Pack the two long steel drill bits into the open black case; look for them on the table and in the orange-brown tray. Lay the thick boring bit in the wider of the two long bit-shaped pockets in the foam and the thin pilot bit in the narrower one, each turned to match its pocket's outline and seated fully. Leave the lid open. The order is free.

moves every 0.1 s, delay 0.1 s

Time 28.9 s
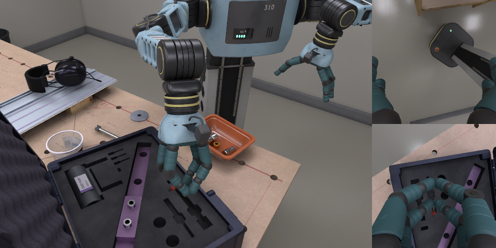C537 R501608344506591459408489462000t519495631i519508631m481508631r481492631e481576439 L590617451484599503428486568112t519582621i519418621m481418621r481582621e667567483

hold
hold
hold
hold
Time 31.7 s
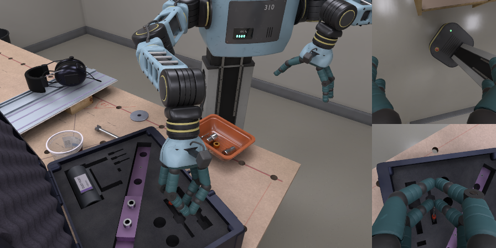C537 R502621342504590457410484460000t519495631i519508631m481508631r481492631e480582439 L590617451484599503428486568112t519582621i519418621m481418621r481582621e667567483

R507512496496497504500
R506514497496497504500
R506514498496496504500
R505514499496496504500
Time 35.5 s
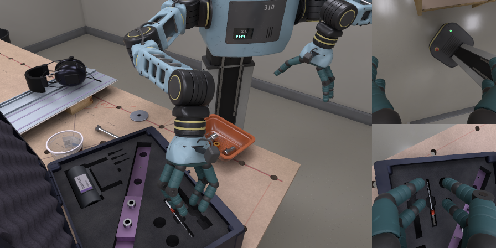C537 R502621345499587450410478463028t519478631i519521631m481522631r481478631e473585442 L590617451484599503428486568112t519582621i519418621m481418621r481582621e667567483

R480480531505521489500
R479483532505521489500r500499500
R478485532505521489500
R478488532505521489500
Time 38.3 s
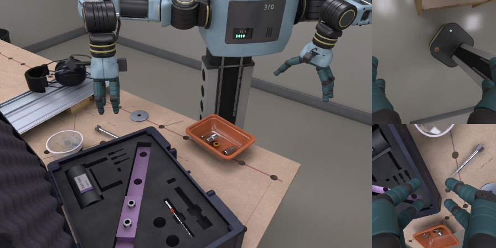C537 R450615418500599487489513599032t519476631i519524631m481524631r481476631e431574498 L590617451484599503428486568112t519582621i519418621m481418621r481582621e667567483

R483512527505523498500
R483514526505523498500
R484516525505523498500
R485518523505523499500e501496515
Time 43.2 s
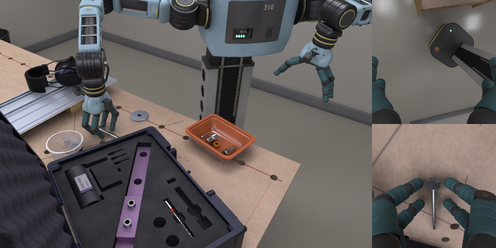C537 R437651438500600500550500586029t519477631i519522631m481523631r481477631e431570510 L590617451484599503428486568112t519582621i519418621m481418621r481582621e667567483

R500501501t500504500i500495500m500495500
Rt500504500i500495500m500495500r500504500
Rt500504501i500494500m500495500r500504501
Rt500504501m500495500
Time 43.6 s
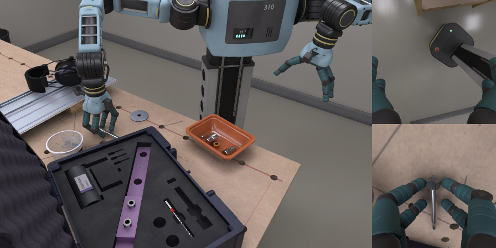C537 R437651438500600500550500586020t519482631i519518631m481518631r481481631e431570510 L590617451484599503428486568112t519582621i519418621m481418621r481582621e667567483

Rt500499500i500499500m500495500r500504500
Rm500495500r500506500
Rt500499499m500495500r500506500
Rm500495500r500505500
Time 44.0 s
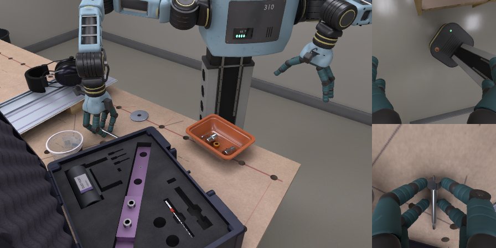C537 R437651438500600500550500586018t519483631i519517632m481513631r481486631e431570510 L590617451484599503428486568112t519582621i519418621m481418621r481582621e667567483

Rm500494500r500501500
Rt500505499i500491497m500492497r500508497
Rt500511496i500483493m500484492r500517492
Rt500515494i500477489m500478487r500524487
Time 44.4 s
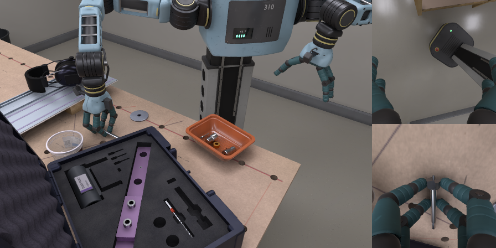C537 R437651438500600500550500586016t519484631i519515631m481510632r481488631e431570510 L590617451484599503428486568112t519582621i519418621m481418621r481582621e667567483

R500496500
R501488500r500521489
R503476498m500479489
R506464496
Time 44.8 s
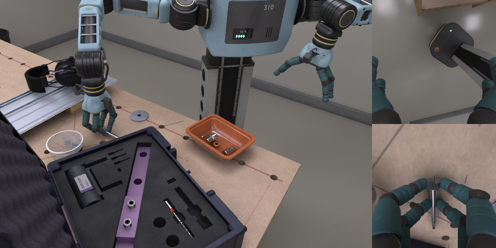C537 R437650438500600500550500586013t519485630i519514631m481509630r481490631e431570510 L589617451484599503428486568112t519582621i519418621m481418621r481582621e667567483

R510457491499496500500
R514455486498489501500
R518459481498482502500
R520465479498478502500
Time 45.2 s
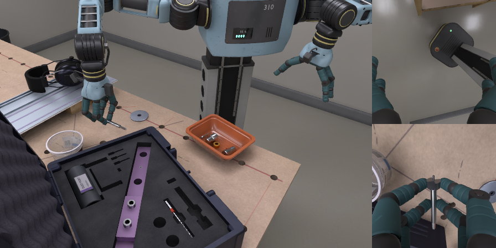C537 R440636434499600499544502590013t519485630i519514631m481509631r481490631e432569510 L590617451484599503428486568112t519582621i519418621m481418621r481582621e667567483

R520471478498476502500
R520475478498476502500
R521478478497476503500
R521481477497476503500
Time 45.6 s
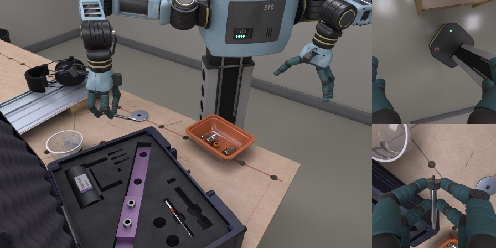C537 R446626426497600496518504598013t519485630i519514631m481509631r481490631e431571504 L590617451484599503428486568112t519582621i519418621m481418621r481582621e667567483

R521483477497476504500
R521485477498477504500
R521487477498477504500
R522488477498477504500
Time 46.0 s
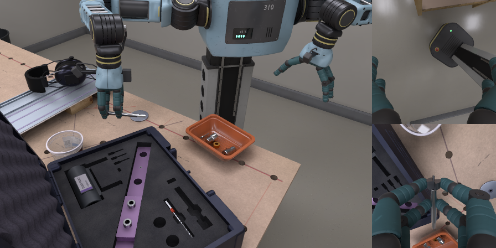C537 R454620417494600492487507599013t519485630i519514631m481509631r481490631e432576493 L590617451484599503428486568112t519582621i519418621m481418621r481582621e667567483

R522489477498476504500
R522490477498476504500
R522491477498476504500
R522493477499477505500
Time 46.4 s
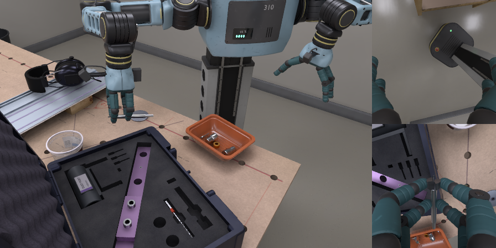C537 R460617409493599489463508592013t519485630i519514631m481509631r481490631e434579485 L590617451484599503428486568112t519582621i519418621m481418621r481582621e667567483

R522493477499477505500
R522494476499477505500e513506471
R522494476498477505500e515505472
R522495476498477506500m500480490e516505473
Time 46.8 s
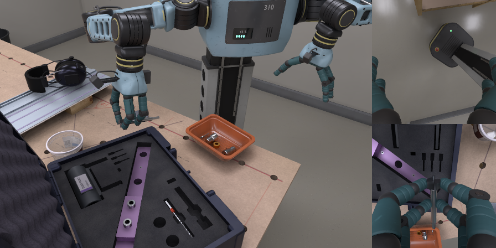C537 R467616401491599486439505579013t519485630i519514631m481509631r481490631e438582475 L590617451484599503428486568112t519582621i519418621m481418621r481582621e667567483

R522496477499477506500e517504473
R523496476499477506500e519505473
R523497476499477506500e519504475
R523498476499477507500e521503474
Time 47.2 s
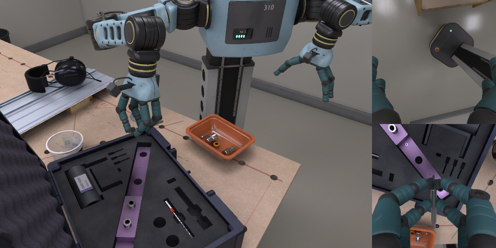C537 R475614391488598482417500556013t519485630i519514631m481509631r481490631e445584464 L590617451484599503428486568112t519582621i519418621m481418621r481582621e667567483

R523499476499477507500
R523500476500477507500
R523500476500477507500
R523501475500477507500
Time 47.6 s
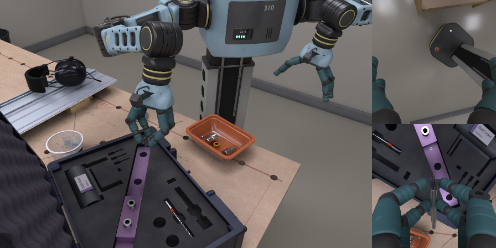C537 R481614383486597479407494535013t519485630i519514631m481509631r481490631e450584458 L590617451484599503428486568112t519582621i519418621m481418621r481582621e667567483

R523502475499477507500
R523503475500477508500
R523503475500477508500
R523504474500477508500
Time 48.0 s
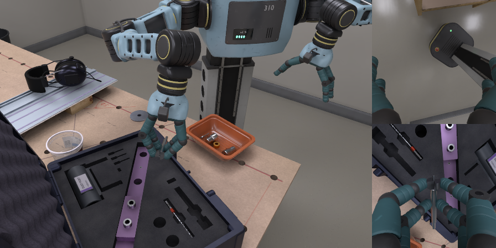C537 R489615374484596476401486509013t519485630i519514631m481509631r481490631e458584451 L590617451484599503428486568112t519582621i519418621m481418621r481582621e667567483

R524505474500477508500
R524507474500478508500
R524509474500478509500
R524511473501478509500
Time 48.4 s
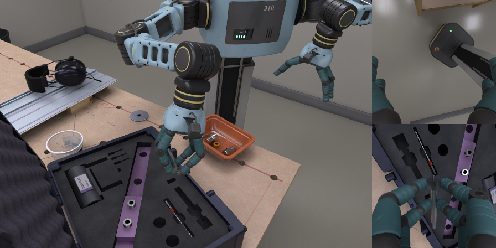C537 R497618365482594473404477483013t519485630i519514631m481509631r481490631e467583445 L590617451484599503428486568112t519582621i519418621m481418621r481582621e667567483

R524513473501479508500
R524515474501481507500
R521516477500486505500
R518517480499492503500
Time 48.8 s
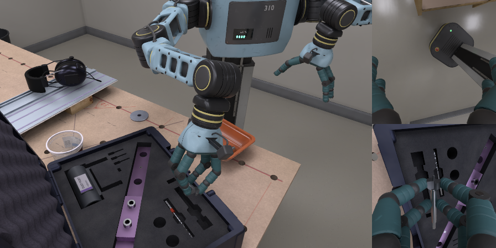C537 R505622355480593470414469460013t519485630i519514631m481509631r481490631e479583440 L590617451484599503428486568112t519582621i519418621m481418621r481582621e667567483

R513514486
R507509493
hold
hold
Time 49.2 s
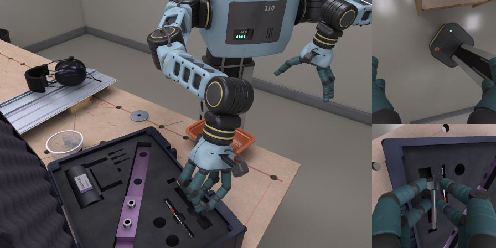C537 R509627350480593469416467456013t519485630i519514631m481509631r481490631e489583437 L590617451484599503428486568112t519582621i519418621m481418621r481582621e667567483

hold
hold
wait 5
R500501502
R500503502
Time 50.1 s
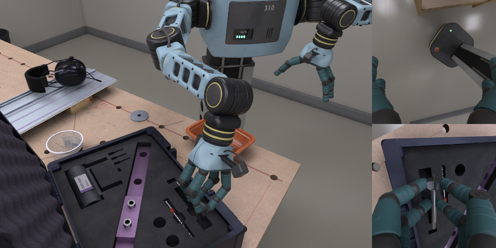C537 R509627350480593468416467457013t519485630i519514631m481509631r481490631e489583437 L590617451484599503428486568112t519582621i519418621m481418621r481582621e667567483

R500505502
R501506502
R501507502
R501508502
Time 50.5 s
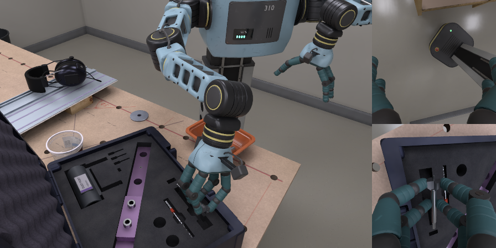C537 R509629350480593468416467457013t519485630i519514631m481509631r481490631e489584438 L590617451484599503428486568112t519582621i519418621m481418621r481582621e667567483

R500507502
R500506502t500514494i500478489m500481490
R500505502
R500504502
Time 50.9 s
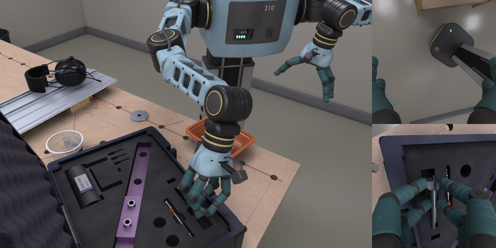C537 R509631350480593468416467457013t519485630i519514631m481509631r481490631e489585438 L590617451484599503428486568112t519582621i519418621m481418621r481582621e667567483

hold
Rt500510496i500483492m500485493r500516492
Rt500504499i500494498m500495498r500506498
Rt500499500i500501500m500501500r500499500
Rt500497500i500503500m500503500r500497500
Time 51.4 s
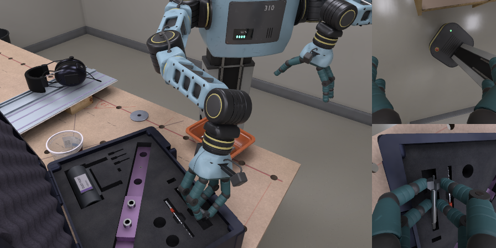C537 R509633350480593468416467457014t519485630i519515631m481510631r481489631e489586438 L590617451484599503428486568112t519582621i519418621m481418621r481582621e667567483

Rt500495500i500505500m500505500r500495500
Rt500493500i500506500m500511500r500490500
Rt500496501i500504500m500509500
Rt500499501
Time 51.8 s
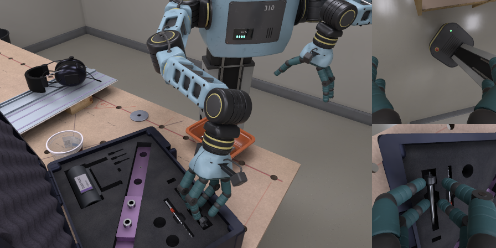C537 R509633350480593468416467457024t519480630i519520631m481515631r481484631e489586438 L590617451484599503428486568112t519582621i519418621m481418621r481582621e667567483

Rr500496500
R500500501r500496501
Rr500496501
Rr500496501
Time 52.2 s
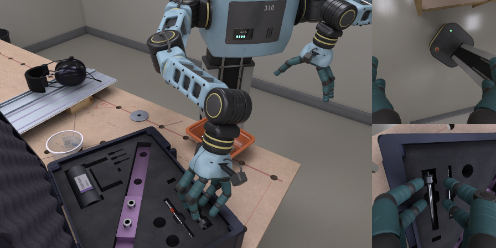C537 R509633350480593468416467457027t519478631i519522631m481521631r481481630e489586438 L590617451484599503428486568112t519582621i519418621m481418621r481582621e667567483

Rr500495501
hold
Rr500494501
R500495503
R499488504
R497478508500500500500r500495502
R494469514r500499501
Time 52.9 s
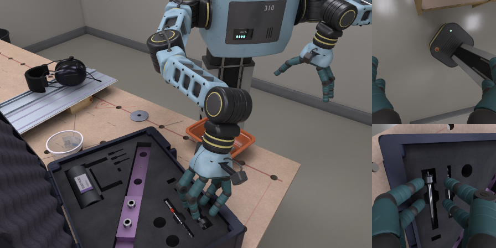C537 R509631350480593468416467457027t519478631i519522631m481521631r481477631e488585438 L590617451484599503428486568112t519582621i519418621m481418621r481582621e667567483

R489462521502500499500t500488500i500511500m500512500r500491500
R483458528505500497500r500492499
R478456533508500495500i500510500
R474457537510500494500
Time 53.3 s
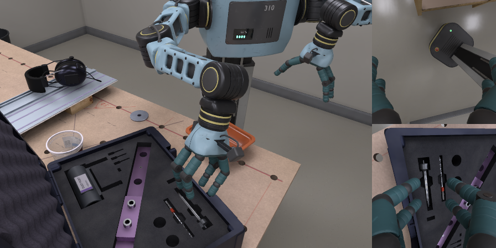C537 R506620356481593470416468456042t519470631i519528631m481528631r481470632e481581439 L590617451484599503428486568112t519582621i519418621m481418621r481582621e667567483

R472459539510500494500t500499500
R471461541509500495500
R472464540507500496500
R474468537e471487517
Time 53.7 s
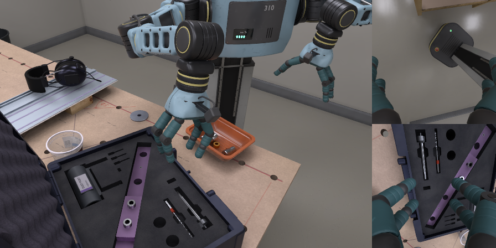C537 R497606368487597479414479453050t519467631i519533631m481533631r481467631e469577444 L590617451484599503428486568112t519582621i519418621m481418621r481582621e667567483

R477474532503500499500e474484517
R481480526e479485515
R487486519
hold
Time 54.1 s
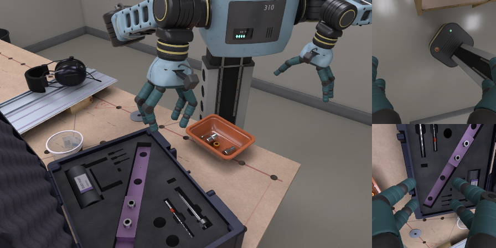C537 R489596380489598483414482452050t519467631i519533631m481533631r481467631e458572451 L590617451484599503428486568112t519582621i519418621m481418621r481582621e667567483

hold
R500499502
hold
hold
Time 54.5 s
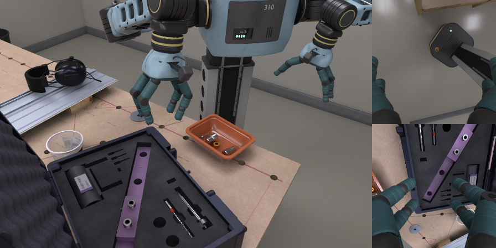C537 R488595382489598483414483452050t519467631i519533631m481533631r481467631e458572451 L590617451484599503428486568112t519582621i519418621m481418621r481582621e667567483

hold
hold
hold
hold
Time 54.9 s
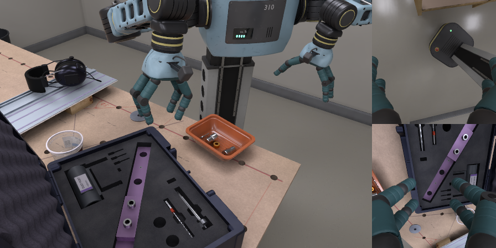C537 R488595382489598483414483452050t519467631i519533631m481533631r481467631e457572451 L590617451484599503428486568112t519582621i519418621m481418621r481582621e667567483

hold
hold
hold
hold
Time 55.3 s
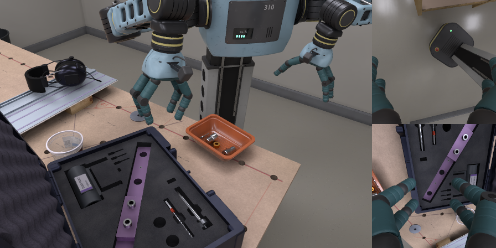C537 R488595382489598483414483452050t519467631i519533631m481533631r481467631e458572451 L590617451484599503428486568112t519582621i519418621m481418621r481582621e667567483

done
